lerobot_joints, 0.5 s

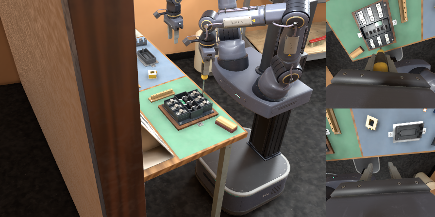R joints -46 -3 -48 114 -23 69 7, 339 -290 1028, 0 0 -100, 0 -100 0, 45. L joints -18 21 20 99 -23 76 24, 383 57 1060, -1 1 -100, -38 -92 0, 29. Torso joints 499. Base. Camera 1146 1092 1915, -36 -67 -64, -88 48 0
{"right_j1.pos": -46.2, "right_j2.pos": -2.5, "right_j3.pos": -47.8, "right_j4.pos": 114.0, "right_j5.pos": -23.5, "right_j6.pos": 68.9, "right_j7.pos": 7.0, "right_grip.pos": 41, "left_j1.pos": -18.0, "left_j2.pos": 20.7, "left_j3.pos": 20.0, "left_j4.pos": 98.7, "left_j5.pos": -23.4, "left_j6.pos": 76.2, "left_j7.pos": 23.7, "left_grip.pos": 26, "t1.pos": 499.2, "forward.pos": 0.0, "left.pos": 0.0, "turn_left.pos": 0.0}

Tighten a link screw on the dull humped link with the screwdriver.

{"right_j1.pos": -46.3, "right_j2.pos": -2.5, "right_j3.pos": -47.8, "right_j4.pos": 113.9, "right_j5.pos": -23.4, "right_j6.pos": 68.9, "right_j7.pos": 7.0, "right_grip.pos": 41, "left_j1.pos": -10.5, "left_j2.pos": 22.0, "left_j3.pos": 29.6, "left_j4.pos": 99.1, "left_j5.pos": -26.9, "left_j6.pos": 76.9, "left_j7.pos": -34.0, "left_grip.pos": 0, "t1.pos": 499.0, "forward.pos": 0.0, "left.pos": 0.0, "turn_left.pos": 0.0}
